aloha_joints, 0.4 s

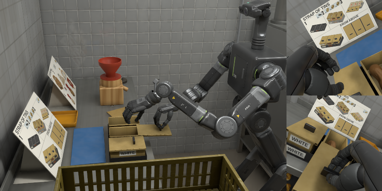R joints 31 11 -56 106 -11 -75 65, 487 42 109, 34 22 -92, 94 -2 34, 6, tips 16 37 124, 21 58 125, 4 58 125, -12 53 121, -27 55 110. L joints 53 21 -31 84 28 -74 32, 646 161 224, 19 -18 -96, -98 -2 -19, 22, tips 15 -28 125, 21 -65 125, 4 -65 125, -13 -66 121, -27 -68 109. Torso joints 380. Base. Camera 760 1405 900, -12 -91 -41, -99 13 1
[0.928, 0.373, -0.544, 1.463, 0.493, -1.290, 0.567, 0.23, 0.015, -0.028, 0.125, 0.021, -0.065, 0.125, 0.004, -0.065, 0.125, -0.013, -0.066, 0.121, -0.027, -0.068, 0.109, 0.549, 0.184, -0.978, 1.844, -0.197, -1.302, 1.136, 0.06, 0.016, 0.037, 0.124, 0.021, 0.058, 0.125, 0.004, 0.058, 0.125, -0.012, 0.053, 0.121, -0.027, 0.055, 0.110, 0.380, 0.000, 0.000, 0.000]

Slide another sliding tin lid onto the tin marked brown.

[0.929, 0.374, -0.541, 1.462, 0.497, -1.289, 0.566, 0.23, 0.015, -0.028, 0.125, 0.021, -0.065, 0.125, 0.004, -0.065, 0.125, -0.012, -0.066, 0.121, -0.027, -0.068, 0.109, 0.648, 0.159, -0.949, 1.660, -0.132, -1.183, 1.118, 0.00, 0.017, 0.048, 0.121, 0.021, 0.050, 0.122, 0.005, 0.054, 0.123, -0.012, 0.054, 0.121, -0.027, 0.056, 0.110, 0.379, 0.000, 0.000, 0.000]
